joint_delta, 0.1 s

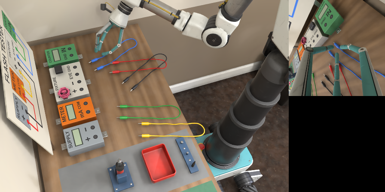R joints 6 4 41 97 33 -83 121, 498 -465 47, 60 22 -77, -72 -26 -64, 25, tips 0 -19 200, 16 10 200, -16 10 200. Torso joints 525. Base. Camera 616 388 981, -21 -51 -84, -95 31 5

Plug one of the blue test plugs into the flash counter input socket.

R512478492484462543519499t500500500i501500500m499500500
